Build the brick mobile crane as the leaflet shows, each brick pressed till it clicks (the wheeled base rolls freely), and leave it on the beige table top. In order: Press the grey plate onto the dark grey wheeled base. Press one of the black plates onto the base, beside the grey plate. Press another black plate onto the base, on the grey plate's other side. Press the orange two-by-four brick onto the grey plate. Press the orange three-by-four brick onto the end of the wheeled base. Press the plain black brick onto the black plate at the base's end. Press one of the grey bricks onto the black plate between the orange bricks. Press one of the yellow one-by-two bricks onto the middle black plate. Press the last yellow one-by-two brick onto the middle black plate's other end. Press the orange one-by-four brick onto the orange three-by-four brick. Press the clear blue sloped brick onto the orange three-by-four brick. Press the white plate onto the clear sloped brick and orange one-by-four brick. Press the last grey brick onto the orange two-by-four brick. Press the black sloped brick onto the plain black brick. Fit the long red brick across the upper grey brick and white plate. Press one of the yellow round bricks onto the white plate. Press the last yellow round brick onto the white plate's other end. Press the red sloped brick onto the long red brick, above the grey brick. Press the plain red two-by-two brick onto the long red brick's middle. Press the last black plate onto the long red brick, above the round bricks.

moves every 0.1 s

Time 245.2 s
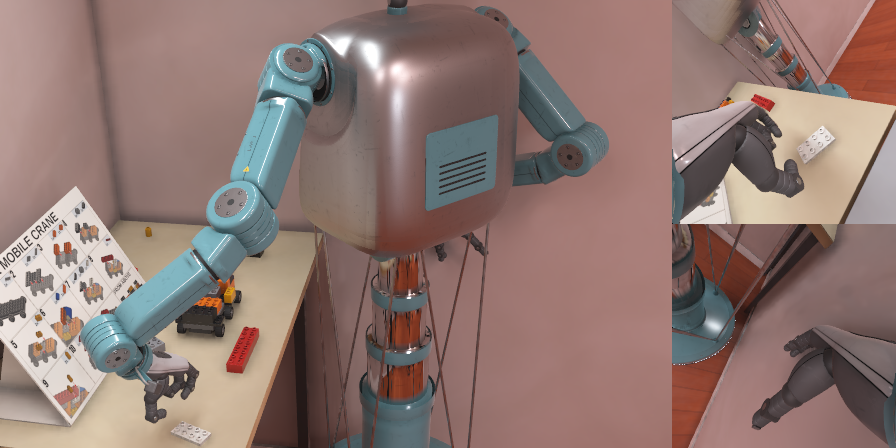C527 R574751698541591495423537551096t515488623i521606624m504606625e622664649 L428737535499600501449500414026t516481607i516424608m506457575e462651548

L498510488
hold
hold
L500500500
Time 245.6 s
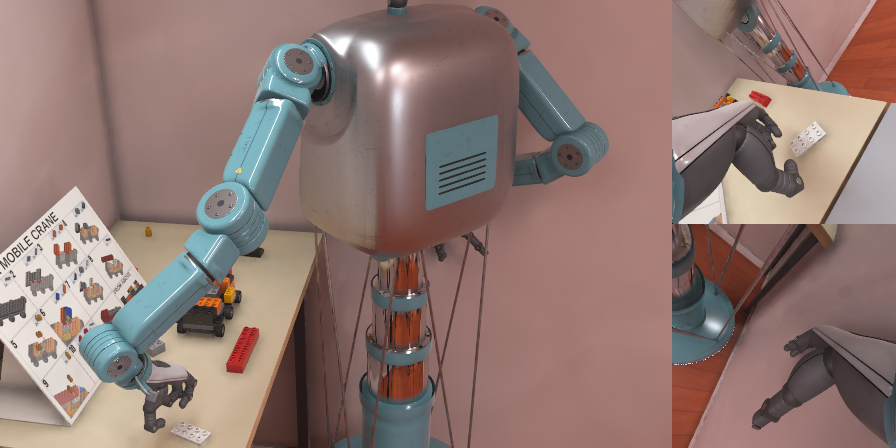C527 R574751698541591495423537551096t515488623i521606624m504606625e622664649 L428738533499600500450500413026t516481607i516424608m506457575e457653550

hold
hold
hold
L509506500500500499500
L517513500
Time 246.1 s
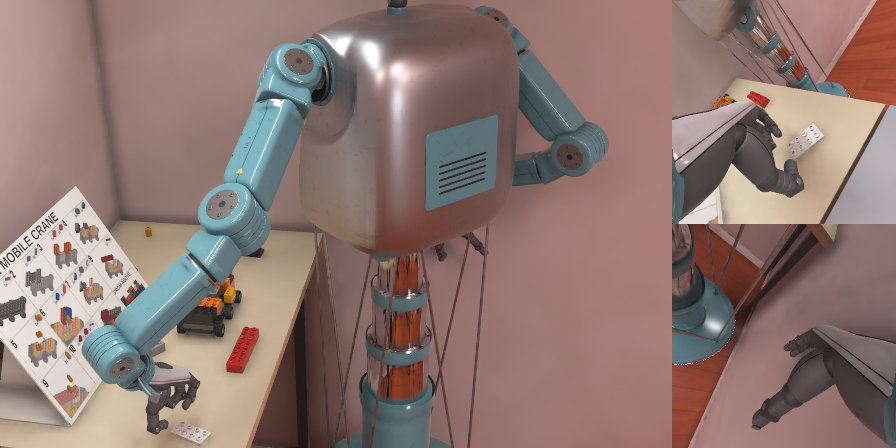C527 R574751698541591495423538551096t515488623i521606624m504606625e622664649 L430740533500600500450500413026t516481607i516424608m506457575e458653550

L519517500
L514518500
L508518500
L503517500
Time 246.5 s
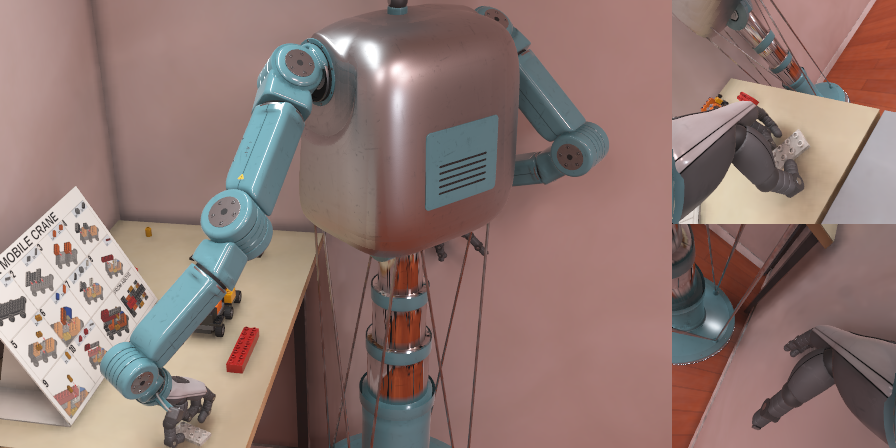C527 R574751698541591495423537551096t515488623i521606624m504606625e622664649 L435747533500600500450500413026t516481607i516424608m506457575e459657552

L500510500
hold
hold
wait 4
Lt501495500i501505501
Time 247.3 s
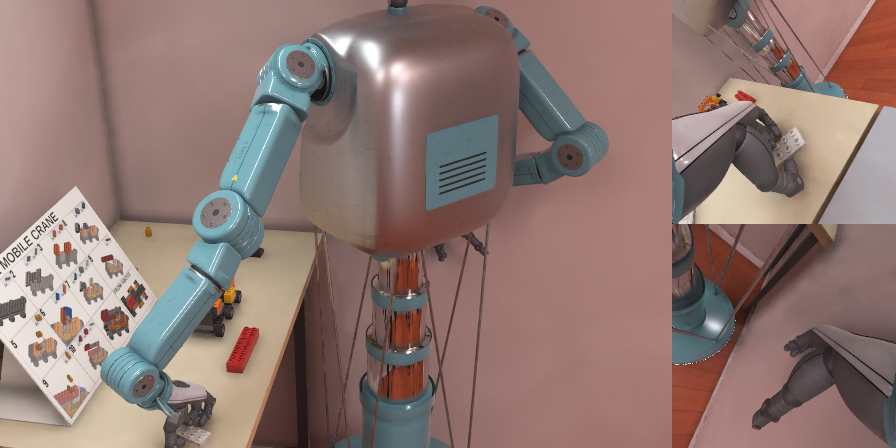C527 R574751698541591495423537551096t515488623i521606624m504606625e622664649 L435749533500600500450500413026t516481607i516424607m506457575e455658555

hold
hold
Li500505500
Li500505500
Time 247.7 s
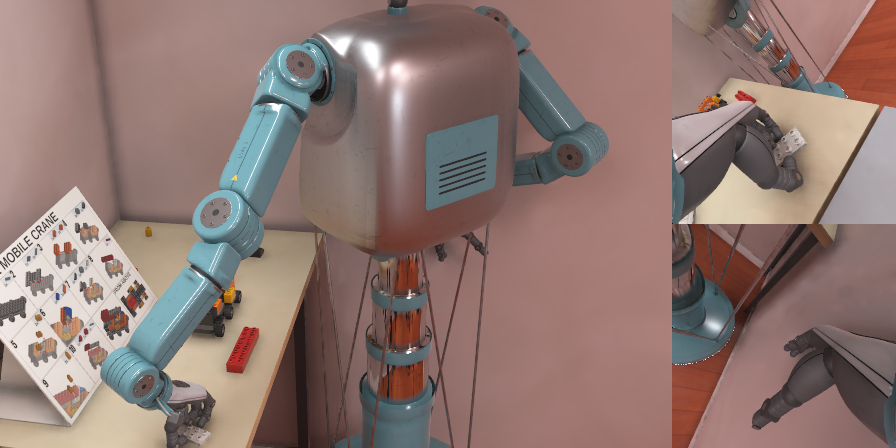C527 R574751698541591495423537551096t515488623i521606624m504606625e622664649 L435749533500600500450500413019t517477607i517429607m506457575e455658555

Lt500501500i500505500
Lt499505500i500502500
Lt500497499i501504499m500500498
Lt501490497i502508497m500500497
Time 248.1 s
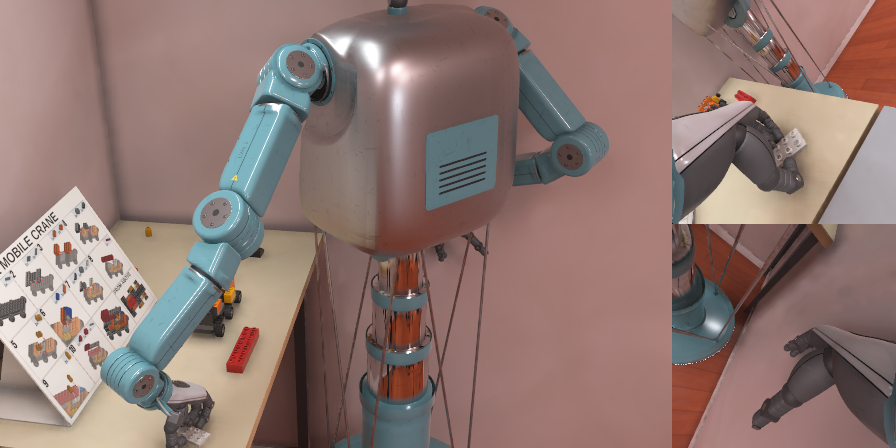C527 R574751698541591495423537551096t515488623i521606624m504606625e622664649 L435749533500600500450500413019t517479606i517433607m506457574e455658555

Lt501484495i502512494m500500497
L500499500t501486496m500500497
L500497500t501485495i502514494m500500497
L500494500m500500497
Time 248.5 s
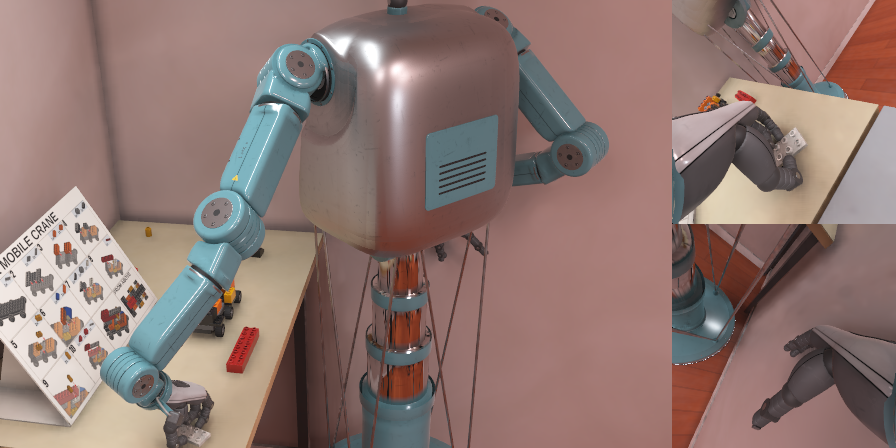C527 R574751698541591495423538551096t515488623i521606624m504606625e622664649 L435748533500600500450500413016t517476607i517434607m506456570e456658554

L500492500m500500497
L500489504m500500497
L500485511
L501484524500498500500m500500497e534492485
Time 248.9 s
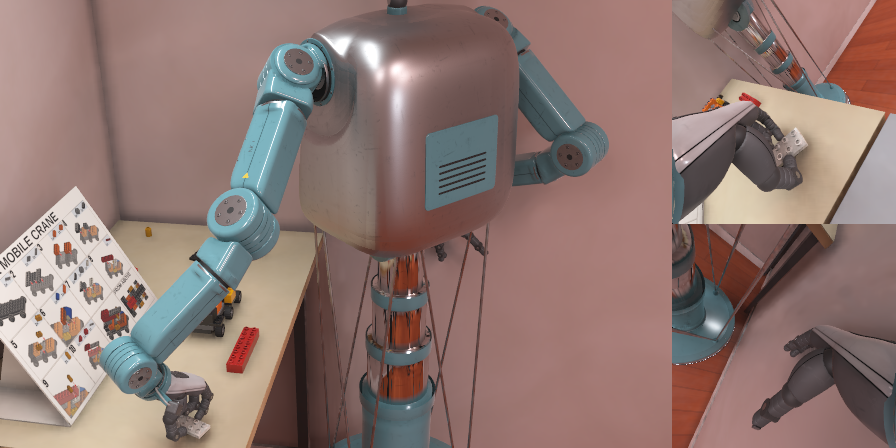C527 R574751698541591495423538551096t515488623i521606624m504606625e622664649 L435744535500600500450500413015t517475607i517433608m506456567e463655550

L502485540500496499500
L502487552500494499500
L502488559501494499500m500499498
L502489561501494499500
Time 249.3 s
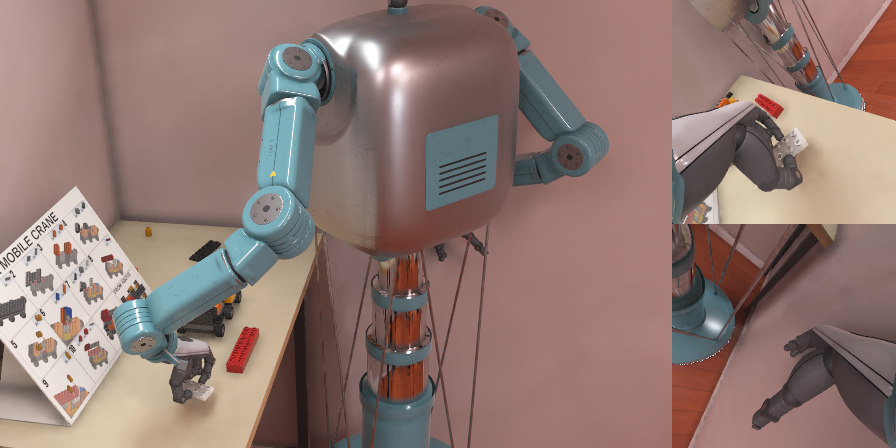C527 R574751698541591495423538551096t515488623i521606624m504606625e622664649 L435738554502600499456499410015t517475607i517433608m506456564e477653547

L502489561501494499500e518505503
L502489561501494499500e513508505
L501489561501494499500e508509506
L501489561501494499500e504510506
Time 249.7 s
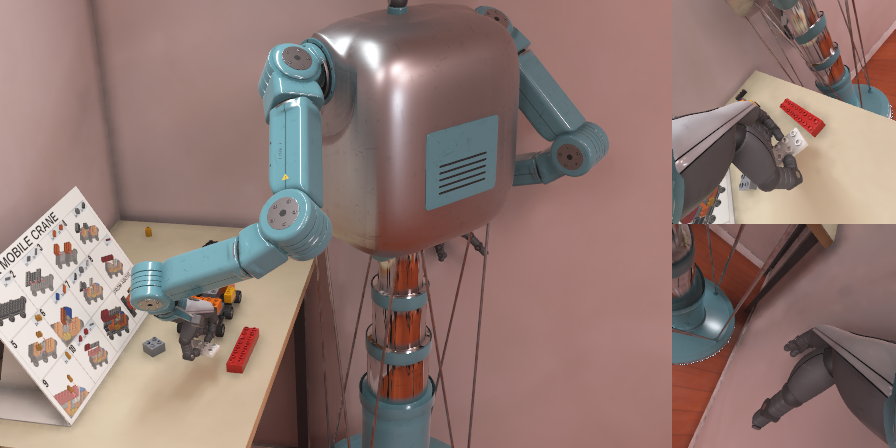C527 R574751698541591495423537551096t515488623i521606624m504606625e622663649 L435734576503600499463500407016t517475607i517433608m506455563e483655548

L501489560501494499500e500511507
L502489560500494499500e497513509
L502488560500494499500e494515512
L502488560500494499500
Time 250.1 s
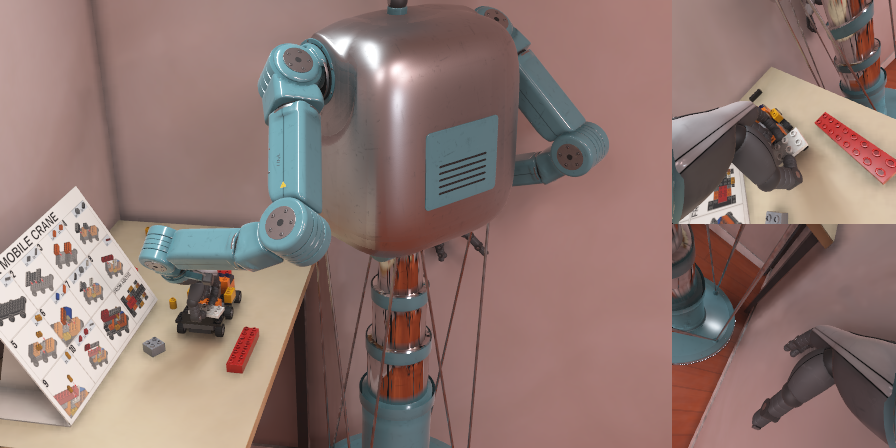C527 R574751698541591495423538551096t515488623i521606624m504606625e622663649 L434729604504600499472500404016t517475607i517433608m506455563e481660552

L502489560501494499500
L502490559501494499500
L502490556500494499500
L501495546500495499500
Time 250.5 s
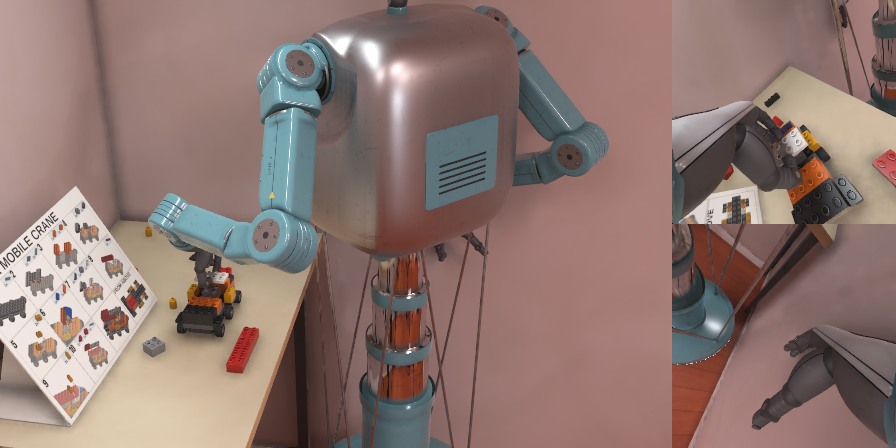C527 R574751698541591495423537551096t515488623i521606624m504606625e622663649 L434725629506600499480500402016t517475607i517433608m506455563e475669559

L501503532
L501507518
L501505507
hold
